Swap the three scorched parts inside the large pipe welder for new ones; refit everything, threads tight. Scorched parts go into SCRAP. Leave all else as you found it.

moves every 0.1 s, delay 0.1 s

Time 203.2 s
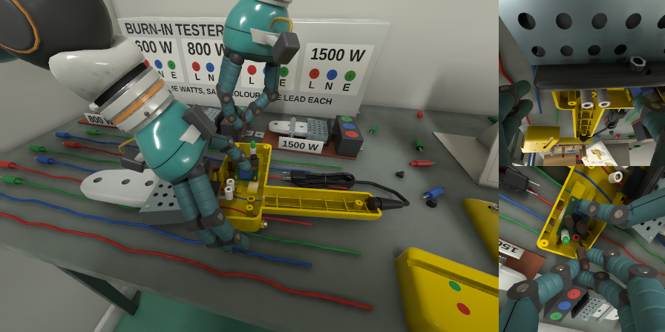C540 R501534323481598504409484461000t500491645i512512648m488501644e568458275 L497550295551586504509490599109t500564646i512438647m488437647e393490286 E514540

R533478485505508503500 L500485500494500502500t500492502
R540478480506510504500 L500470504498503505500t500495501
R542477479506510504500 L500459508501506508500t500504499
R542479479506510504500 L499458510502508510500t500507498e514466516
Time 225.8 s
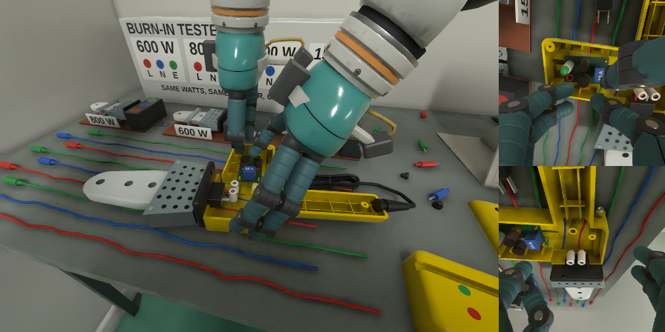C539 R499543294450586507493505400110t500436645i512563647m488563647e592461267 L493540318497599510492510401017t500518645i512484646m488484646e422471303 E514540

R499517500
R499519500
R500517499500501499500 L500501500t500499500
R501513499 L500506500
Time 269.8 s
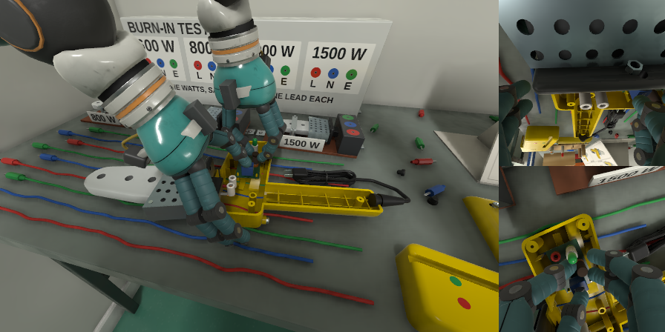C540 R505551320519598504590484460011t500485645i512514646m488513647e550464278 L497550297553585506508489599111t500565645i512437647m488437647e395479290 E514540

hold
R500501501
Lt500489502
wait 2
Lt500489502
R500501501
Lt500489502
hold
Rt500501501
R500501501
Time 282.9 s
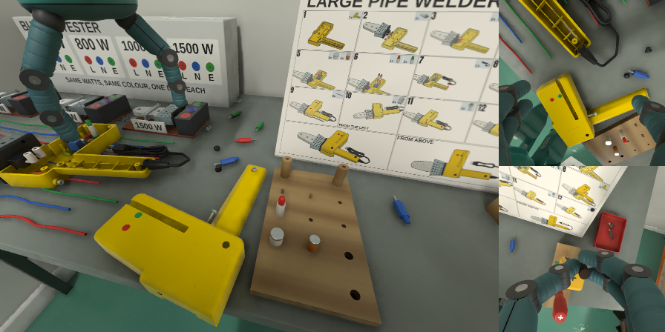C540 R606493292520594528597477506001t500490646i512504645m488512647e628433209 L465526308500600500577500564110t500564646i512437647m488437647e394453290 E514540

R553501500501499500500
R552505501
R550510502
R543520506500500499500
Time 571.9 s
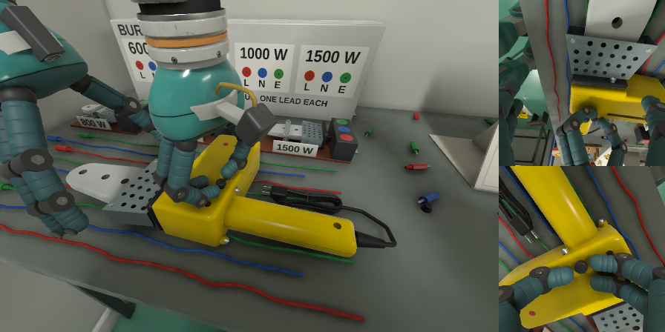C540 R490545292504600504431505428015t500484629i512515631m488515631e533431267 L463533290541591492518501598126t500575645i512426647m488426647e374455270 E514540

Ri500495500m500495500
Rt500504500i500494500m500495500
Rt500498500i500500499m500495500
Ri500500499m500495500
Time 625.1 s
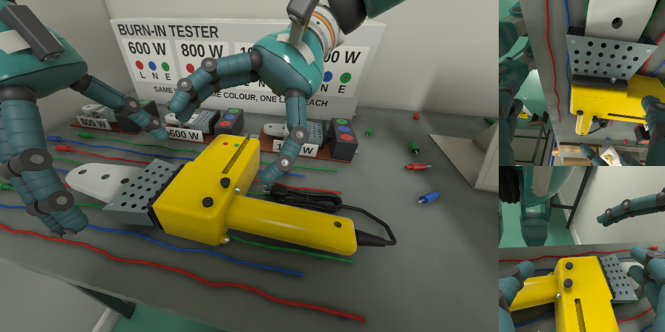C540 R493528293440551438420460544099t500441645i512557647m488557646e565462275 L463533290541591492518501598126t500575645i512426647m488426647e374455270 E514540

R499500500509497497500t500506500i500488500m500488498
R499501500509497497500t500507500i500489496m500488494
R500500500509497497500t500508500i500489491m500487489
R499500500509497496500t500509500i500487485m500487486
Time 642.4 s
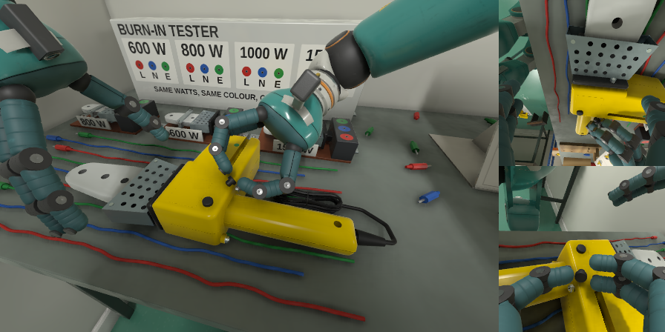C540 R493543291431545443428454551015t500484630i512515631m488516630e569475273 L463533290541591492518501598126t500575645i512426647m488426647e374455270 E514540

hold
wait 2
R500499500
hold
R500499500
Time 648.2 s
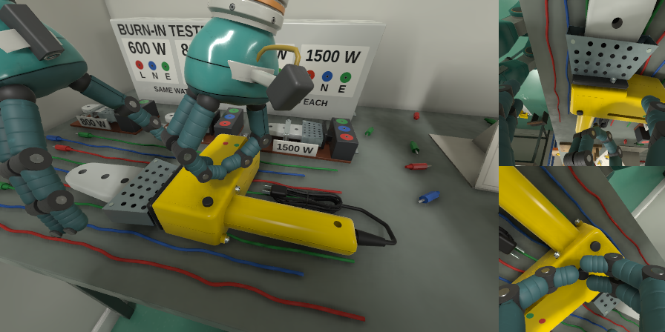C540 R491539291484598488425480437004t500488630i512506630m488512631e550433270 L463533290541591492518501598126t500575645i512426647m488426647e374455270 E514540

R500499499510486491500
R499500499509486491500
R499500499509486491500
R501499498508486492500
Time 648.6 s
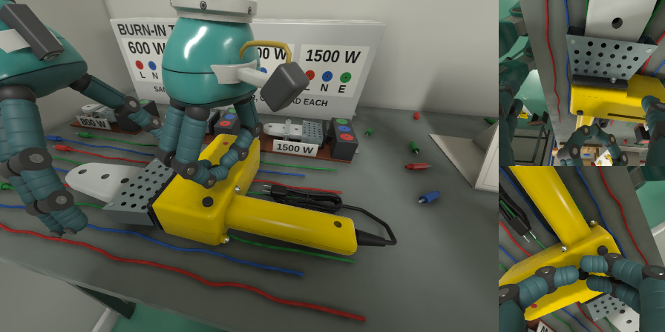C540 R491539291498600501439499421004t500488630i512506630m488512631e539427267 L463533290541591492518501598126t500575645i512426647m488426647e374455270 E514540

R502498497506486493500
R506499495503484496500
R510500493500482498500
R512500492499481500500
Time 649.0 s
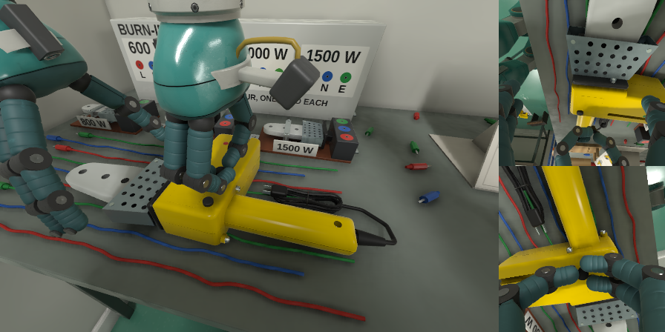C540 R494538289503600504458505409004t500488630i512506630m488512631e537424265 L463533290541591492518501598126t500575645i512426647m488426647e374455270 E514540

R512500492499481500500
R511500492500482500500
R511500492500482500500
R511500492499481500500
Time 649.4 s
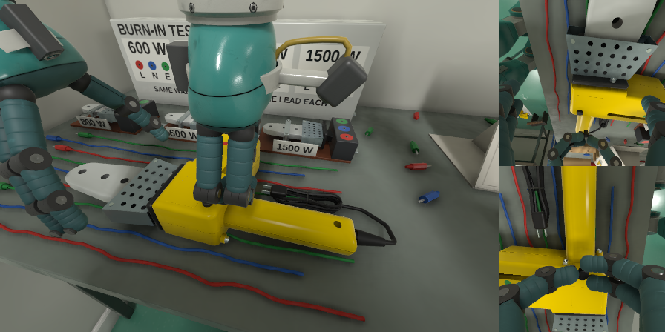C540 R499538286501600504486505401004t500488630i512506630m488512631e543422265 L463533290541591492518501598126t500575645i512426647m488426647e374455270 E514540

R511500492499481500500
R512500492500482500500
R512501493500482500500
R512501495500481500500
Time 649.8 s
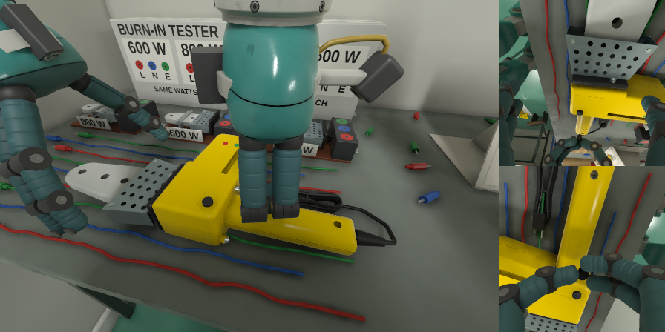C540 R504538282499600504514504401004t500488630i512506630m488512631e549422265 L463533290541591492518501598126t500575645i512426647m488426647e374455270 E514540

R513501496500481500500
R514502498500482500500
R515502500500482500500
R515503500500481500500
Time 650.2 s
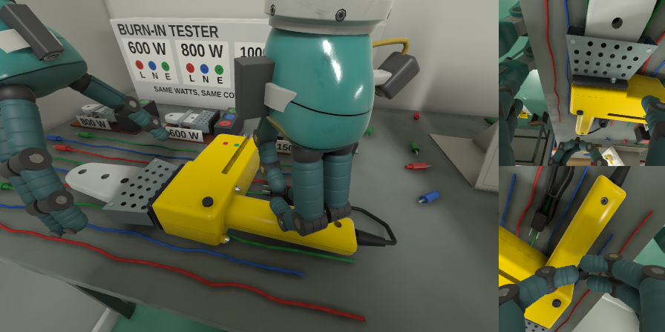C540 R511539281498600503545504411004t500488630i512506630m488512631e557423266 L463533290541591492518501598126t500575645i512426647m488426647e374455270 E514540

R515503500500481500500
R515502500500482500500
R515502500500482500500
R515503500501481500500e513501498
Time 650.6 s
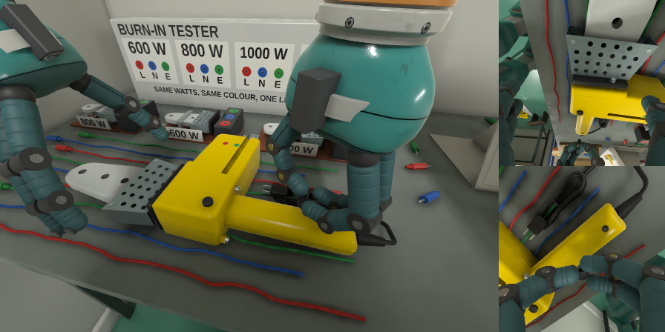C540 R517540281497600502566504425004t500488630i512506630m488512631e565425266 L463533290541591492518501598126t500575645i512426647m488426647e374455270 E514540

R515503500501481500500
R514502500501482500500
R514503499500483500500
R511503500500485500500
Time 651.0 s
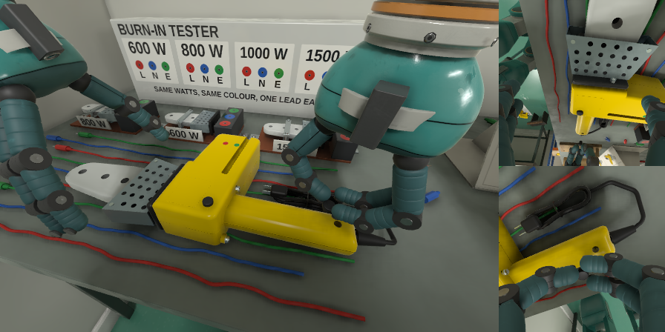C540 R523542281495600502584505446004t500488630i512506630m488512631e572426265 L463533290541591492518501598126t500575645i512426647m488426647e374455270 E514540

R508504501501488500500
R505505502501493500500
R503505502500496500500
R503506502500496500500
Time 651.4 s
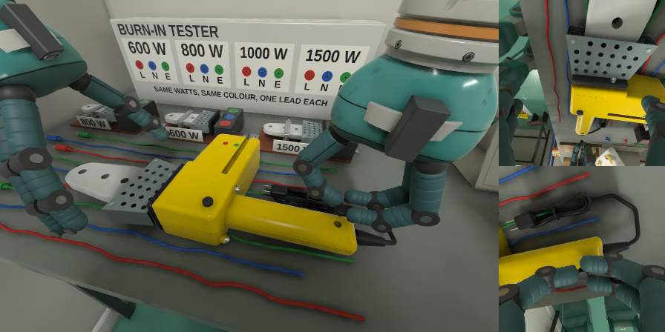C540 R526544282495600502591506458004t500488630i512506630m488512631e575428265 L463533290541591492518501598126t500575645i512426647m488426647e374455270 E514540

R503506502500496500500
R502506502500497500500
R502505501500497500500
R501504500
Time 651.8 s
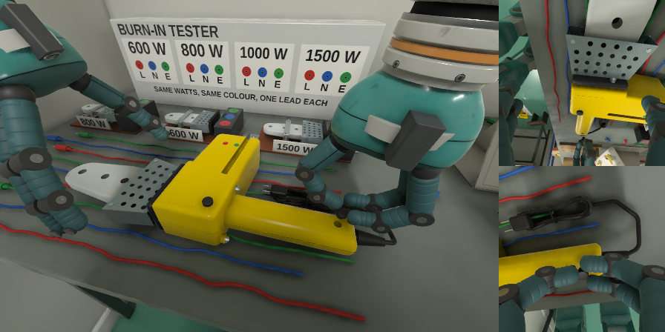C540 R527546282495600502593506463004t500488630i512506630m488512631e575430266 L463533290541591492518501598126t500575645i512426647m488426647e374455270 E514540

hold
hold
hold
R500500500498500501500
R500500500494500502500
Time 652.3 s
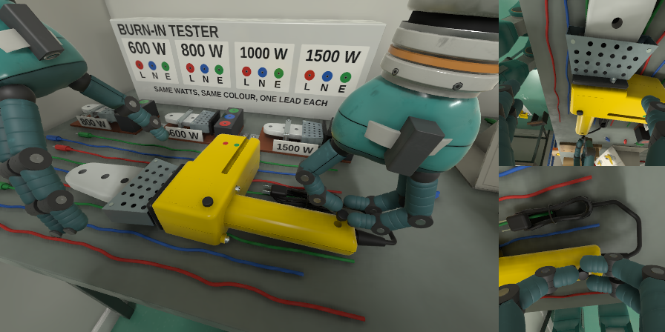C540 R527547282494600501593506463004t500488630i512506630m488512631e576431266 L463533290541591492518501598126t500575645i512426647m488426647e374455270 E514540

R500501501491500503500
R499502500490500504500
R500502499491500503500
R500501499494500502500
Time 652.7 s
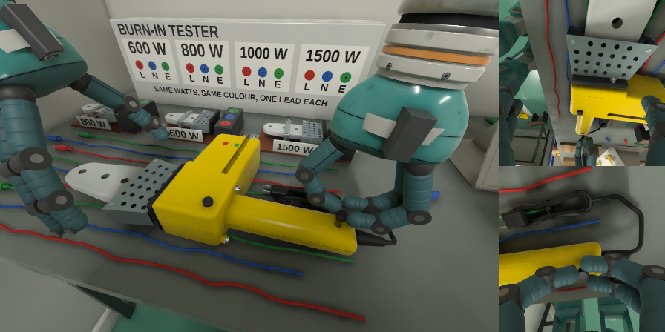C540 R527547282490599488593505463004t500488630i512506630m488512631e582438266 L463533290541591492518501598126t500575645i512426647m488426647e374455270 E514540

R499501500
R500502500
hold
R500501500
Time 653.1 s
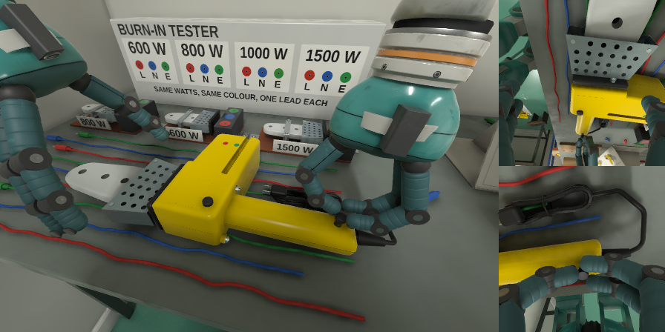C540 R526548282489598484593505462004t500488630i512506630m488512631e582440266 L463533290541591492518501598126t500575645i512426647m488426647e374455270 E514540

hold
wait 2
R500501500
R500502500
R500502500
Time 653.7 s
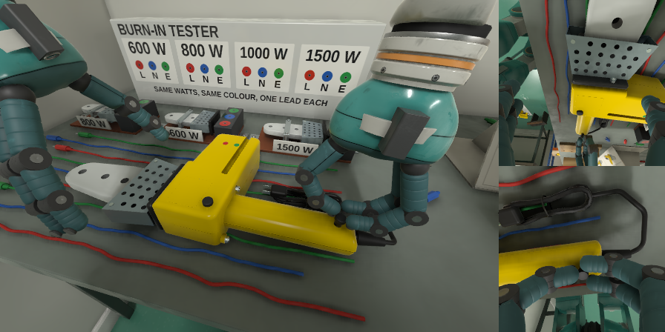C540 R526548282489598484593505462004t500488630i512506630m488512631e582440267 L463533290541591492518501598126t500575645i512426647m488426647e374455270 E514540

R500502500
R500502500
R500502500
R500502500
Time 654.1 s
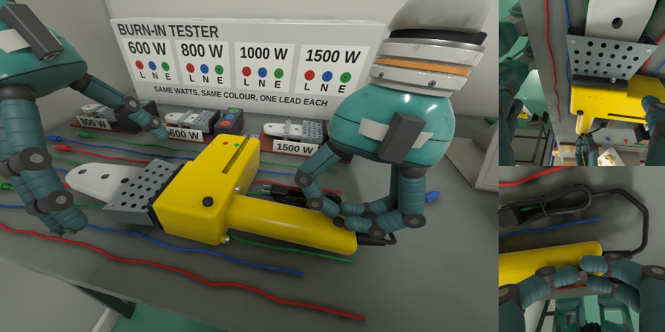C540 R526549282489598484593505462004t500488630i512506630m488511631e582440267 L463533290541591492518501598126t500575645i512426647m488426647e374455270 E514540

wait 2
R500500500t500501499m500498499
R500499500t500501500m500499500
Rt500498500i500502500m500502500
Rt500497500i500503500m500503500
Rt500495500i500505500m500505500
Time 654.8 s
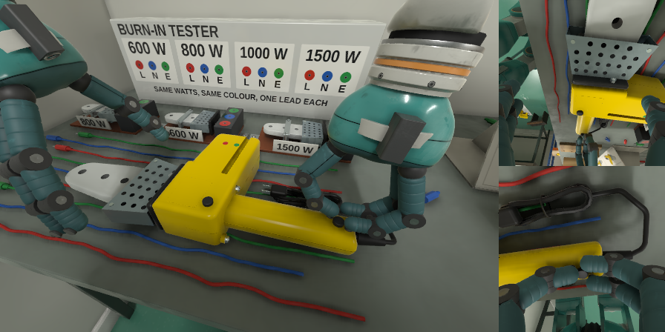C540 R526549282489598484593505462006t500487630i512508630m488512631e582440267 L463533290541591492518501598126t500575645i512426647m488426647e374455270 E514540

Rt500494500i500510501m500506500
hold
hold
hold
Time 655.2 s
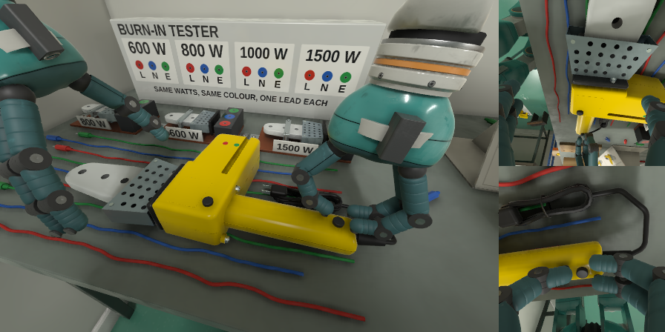C540 R526549282489598484593505462020t500481630i512517631m488518631e582440267 L463533290541591492518501598126t500575645i512426647m488426647e374455270 E514540

hold
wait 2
R500497500 L498501500502503501500t500494500i500505500m500505500
R500494499t500503500i500497500m500497500 L496503500504507502500t500487500i500512500m500512500
R499494498503501498500t500505498i500497499m500497499 L494504499505511503500
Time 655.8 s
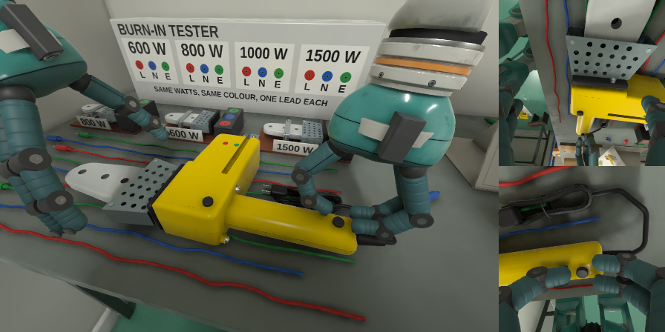C540 R526548282489598485593505462020t500481630i512518631m488518631e582439266 L462534290540591492522499598126t500572646i512429647m488429647e374455270 E514540

R498496497506501495500t500503500i500498500m500497500e482480500 L493506499506514504500t500490499i500510499m500510499
R498498496508501493500t500504497i500497498m500497498 L492506500507515504500t500493500i500510500m500510500
R498498496509502493500t500499500i500500501m500499500 L492505501507516504500t500494500i500504500m500504500
R499500496507502495500i500500501 L492505501507516505500t500495500i500504500m500505500
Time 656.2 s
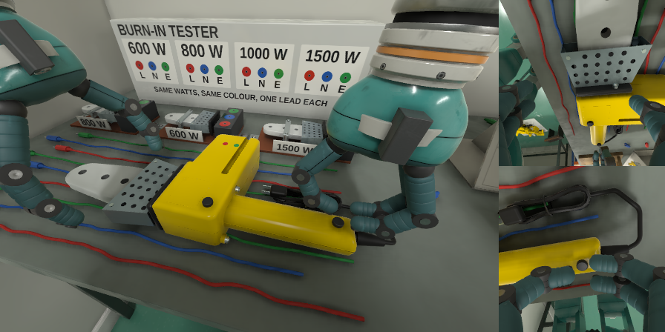C540 R526547281496600494592501461012t500485628i512514630m488515630e573431266 L459536290533594493542492590099t500559645i512443647m488443647e374456271 E514540

R500500498504501497500i500501501 L492504502507516505500t500503501i500501500m500501500
R500500500 L493504501506516505500t500501501i500505500m500505500
L493504502505516505500t500498500i500503500m500502500
L493503503505517505500t500497500i500499500m500499500
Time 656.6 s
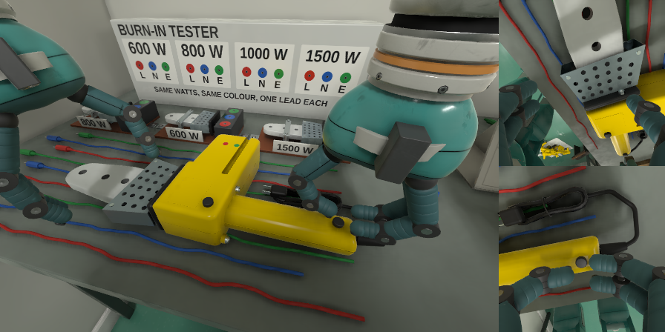C540 R526547280500600500592500460015t500484629i512515631m488515630e569429266 L455538291524597495564488576096t500559646i512446647m488446647e375456272 E514540

L493503503505517505500t500495500i500502500m500503500
L494503503505517505500t500498500i500500499m500500499e505498505
L495502504504516505500t500497500i500503500m500503500
L495501504504516505500t500500499i500499500m500499500
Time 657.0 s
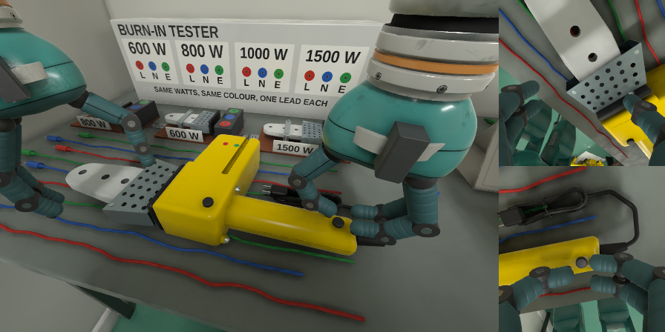C540 R526546280500600500592500460015t500484629i512515631m488515630e569429266 L452540292515599497582489556089t500554646i512447647m488448646e377456274 E514540

L495502504504517505500i500499500
L495502505503517506500i500499500
L496501505502517506500
L497501505502517506500
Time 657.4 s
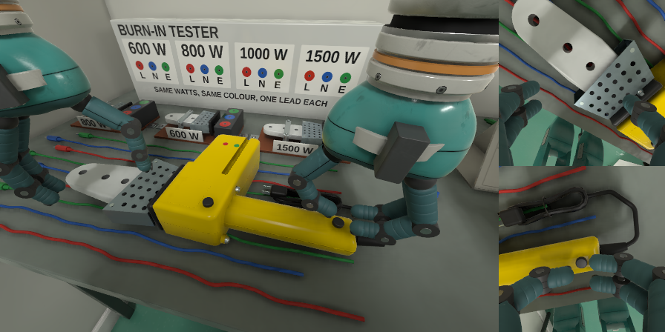C540 R526547280500600500592500460015t500484629i512515631m488515630e569429266 L450540294506600499594494533090t500554645i512447647m488447647e379457277 E514540

L497501505502517506500
L497501505502517506500
L498501505501516506500
L499501505500516506500
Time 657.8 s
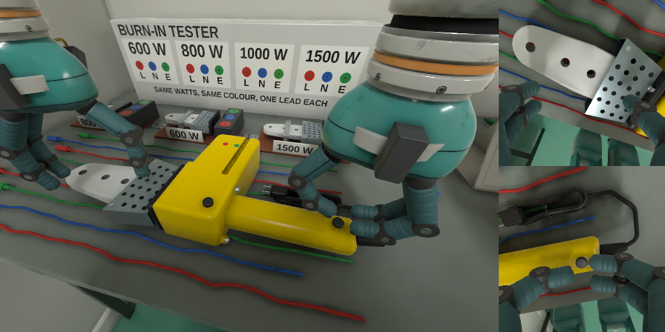C540 R526547280500600500592500460015t500484629i512515631m488515630e569429266 L448541297497600501600503507090t500554645i512447647m488447647e382457280 E514540

L500501505500517506500
L500500504500516505500e509498508
L500500504500513505500e509497507
L500500503500509504500
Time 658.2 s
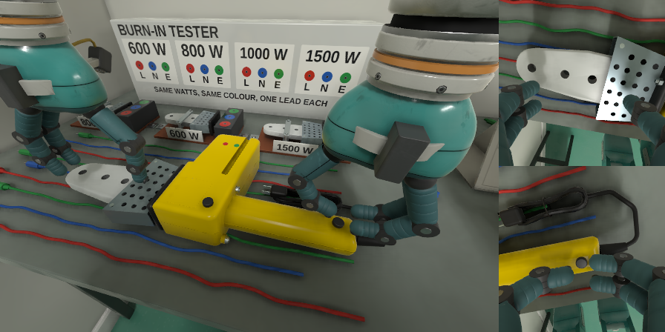C540 R526547280500600500592500460015t500484629i512515631m488515630e570429267 L448541299489599503598511483090t500554645i512447647m488447647e387457284 E514540

L501500501500506502500
hold
hold
hold
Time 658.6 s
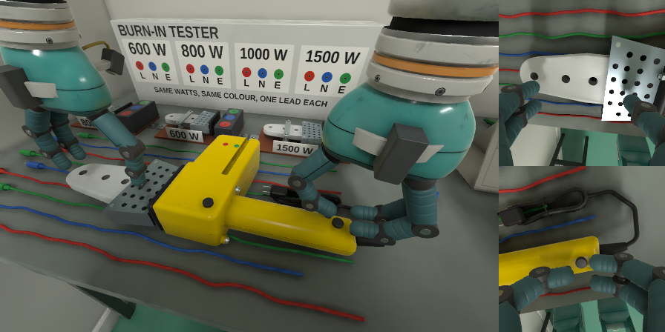C540 R526547280500600500592500460015t500484629i512515631m488515630e569429266 L448541299486599503596514475090t500554645i512447647m488447647e388457285 E514540

R503500499 L500501500
R506500498 L500503500
R508500498 L500504500
R507501499 L500503500
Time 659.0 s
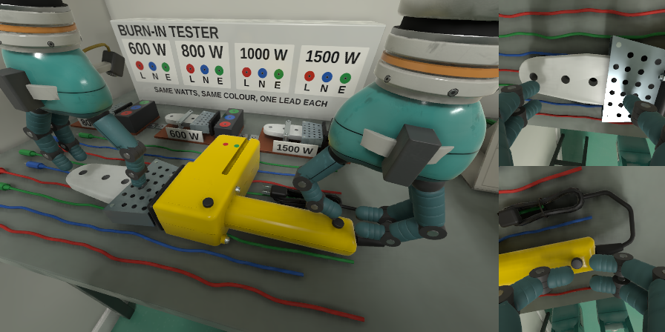C540 R528547279500600500592500460015t500484629i512515631m488515630e571428266 L448542299486599503596514475090t500554645i512447647m488447647e388458285 E514540

R505502499501500500500
R503502499 L500501500
R501502500 L500502500
R500503500 L500503500
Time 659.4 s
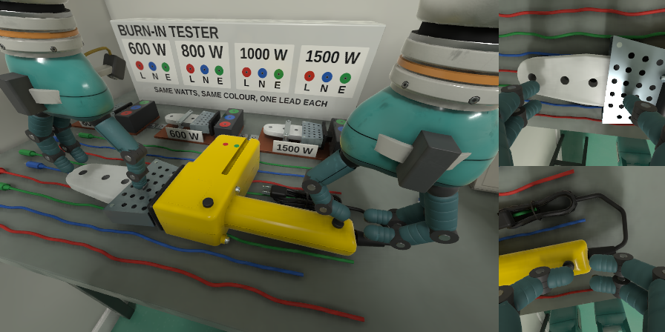C540 R530548279500600501592500460015t500484629i512515631m488515630e572429266 L448543299486599503596514475090t500554645i512447647m488447647e388458285 E514540

R500503500 L500503500
R501503500 L499504500
R501503499 L498504499
R501503499 L498506499
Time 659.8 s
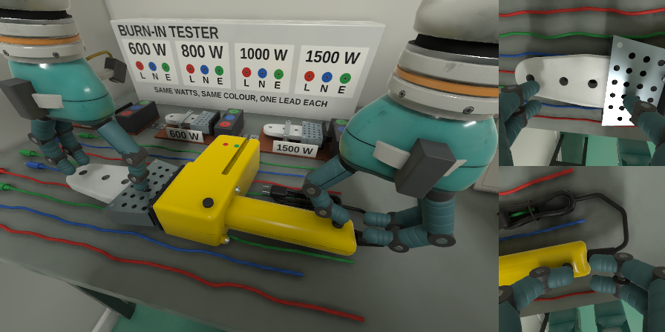C540 R530549279500600501592501460015t500484629i512515631m488515630e571429266 L448544299487599504596513475090t500554645i512447647m488447647e387459284 E514540

R501503500 L498507498
R502503500t500500501 L497508498t500500501
R502504499 L496510498500500502500
R502505499 L496511497
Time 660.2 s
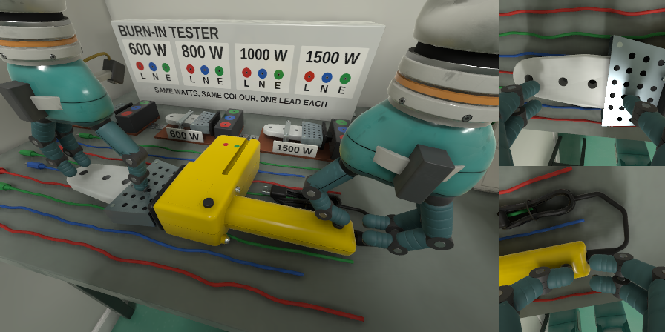C540 R530550279499600501592501460014t500484628i512515631m488515630e572430266 L448544299490599504596511476090t500554645i512447647m488447647e386459284 E514540

R503506499 L496512497
Rt500500503 L496513497
R504506498 L496514497t500500502
R504507498t500499504
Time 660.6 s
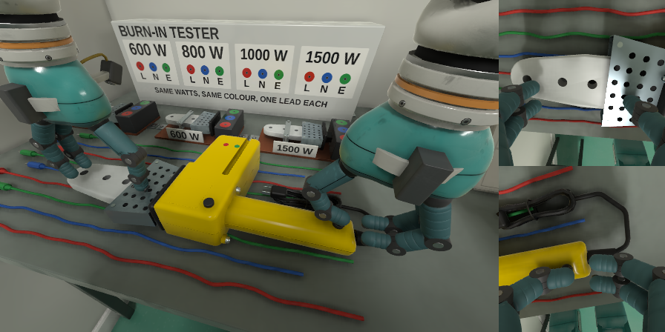C540 R530550279499600502592502460014t500484627i512515631m488515630e572430266 L448545299492600504597509476090t500554645i512447647m488447647e385459283 E514540

Rt500499505 L496514496
hold
Rt500499506
Lt500501502
Rt500498507
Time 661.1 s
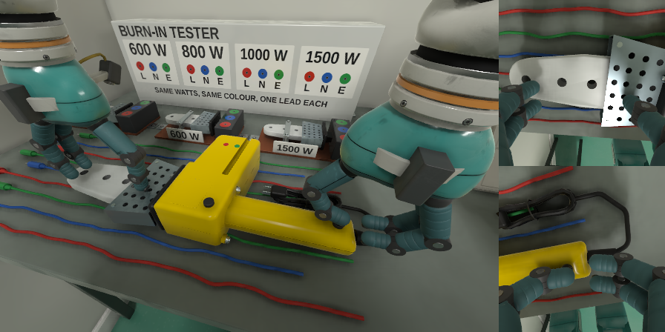C540 R530550279498600502592502460013t500485628i512515631m488515630e572430267 L448545299493600504597507476090t500554645i512447647m488447647e385459282 E514540

R505509498
R505510497t500498507
R506511497t500497507 L495515497
R507512497e503511505
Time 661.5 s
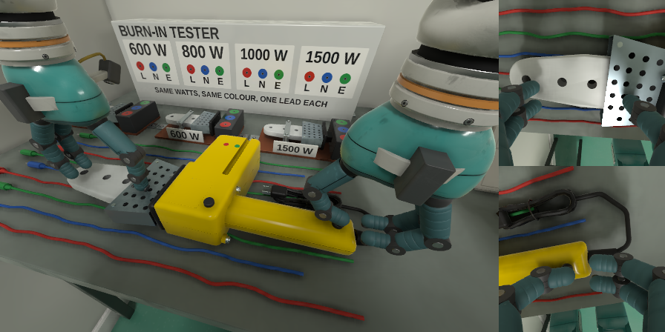C540 R530550279498600502592503460013t500485628i512515631m488515630e572430267 L448545299493600504597507476090t500554646i512447647m488447647e385459282 E514540

R507514496t500497507e506515505 L496515496
R507515496e505515505 L496516496
R501501502500500500500t500495508i500501500m500501500e499500500 L501501502500500500500
hold
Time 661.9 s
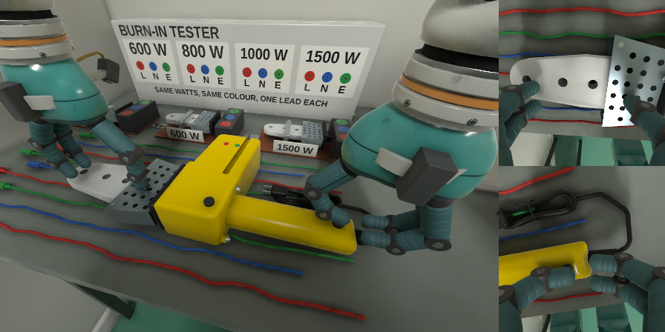C540 R530549279497600502592504460013t500485629i512515631m488515630e575431267 L448545300497600502597504476090t500554646i512447647m488447647e383459281 E514540

Rt500494507
Lt500500499
Rt500493504
Rt500494504i500499500m500499500 Lt500500498
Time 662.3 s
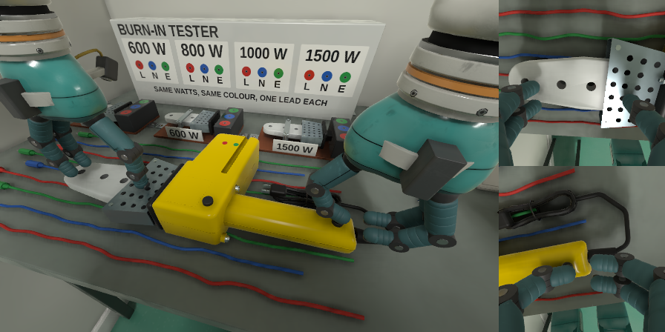C540 R530549280497600503592504460014t500485632i512516631m488516630e575430266 L448544300494600504597506476090t500554646i512447647m488447647e384458282 E514540

R500503501t500494503 L500499501
R500500500t500494503 L500496500
R500493500 L499490500
R499485500t500496501 L499484500
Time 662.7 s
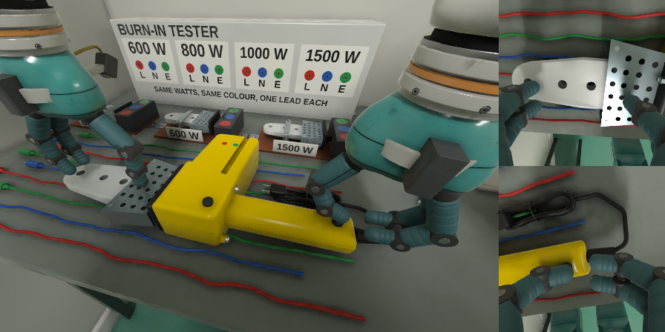C540 R530546280497600503592504460018t500480634i512515631m488515630e575429265 L448540300494600504597507476090t500554645i512447647m488447647e384457281 E514540

R499481500t500502497 L500481500
R500482499t500504496 L500482500
R500488499 L500489500
L500497500
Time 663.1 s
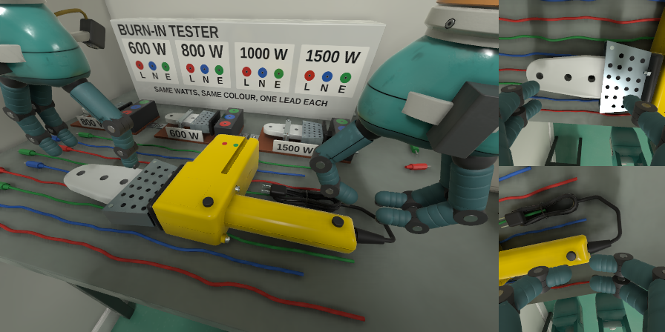C540 R530539279497600503592504460015t500483630i512515631m488515630e577424262 L448534300494600504597507476090t500554645i512447647m488447647e383453280 E514540

Rt500501499 L500501500
Rt500501499
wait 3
R500502500 L500502500
hold
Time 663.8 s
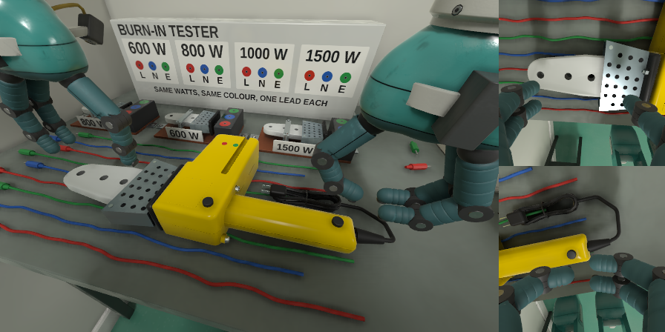C540 R530539279497600503592503460014t500484629i512515631m488515630e577424262 L448534300494600504597507476090t500554645i512447647m488447647e383453280 E514540

R500502500 L500502500
hold
hold
R505489496 L494491499
R511476493 L487480499
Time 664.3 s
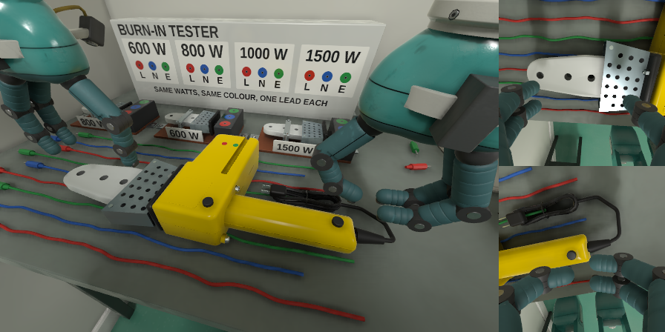C540 R531538279497600502592503460014t500484629i512515631m488515630e579423261 L447533300494600504597507476090t500554645i512447647m488447647e382453279 E514540

R516465491e521475474 L481470498500500501500
R519460488t500496500i500504500m500505500 L478466498t500504501i500496500m500496500
R519457488t500487500i500513499m500513500 L477464499t500513501i500488500m500487500
R519460489499500499500t500481504i500521505m500521506 L478465499t500520500i500480500m500479500
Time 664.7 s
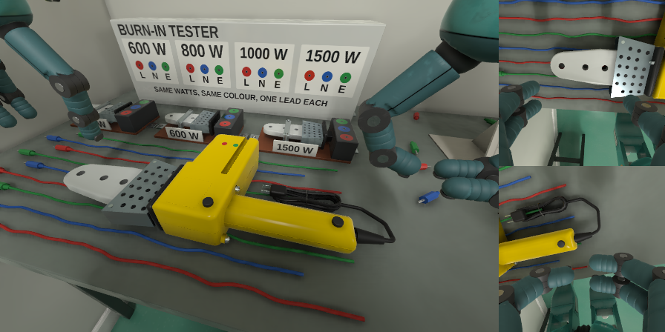C540 R537523275497600503592504460018t500482629i512517631m488517630e590412247 L439520299493600504597508476094t500556645i512445647m488445647e374445268 E514540

R515468491t500481511i500522515m500522515 L483472499t500516500m500483500
R510477493t500476515i500523514m500523514 L488481499
R505488497t500473512i500527510m500527510 L494491500t500503500
R502497500t500470506i500529504m500529504 L498498501
